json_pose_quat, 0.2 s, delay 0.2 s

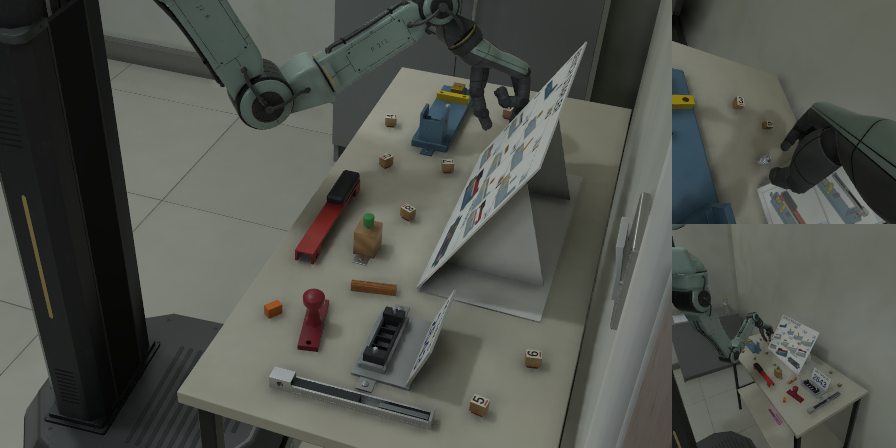R 625 312 70, 17 -20 -96, 88 47 5, 19, tips 20 30 149, 20 83 150, 8 52 89, -13 49 80. Base. Camera 702 -1189 911, -20 78 -60, 96 27 2
{"arm": {"position": [0.625, 0.312, 0.070], "rotation": [0.125, 0.515, 0.847, -0.044], "gripper": 0.019, "thumb": [0.020, 0.030, 0.149], "index": [0.020, 0.083, 0.150], "middle": [0.008, 0.052, 0.089], "ring": [-0.013, 0.049, 0.080]}, "base": [0.000, 0.000, 0.000]}

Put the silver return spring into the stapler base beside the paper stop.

{"arm": {"position": [0.630, 0.316, 0.042], "rotation": [0.127, 0.515, 0.847, -0.040], "gripper": 0.015, "thumb": [0.020, 0.033, 0.149], "index": [0.020, 0.080, 0.150], "middle": [0.007, 0.053, 0.089], "ring": [-0.013, 0.048, 0.080]}}
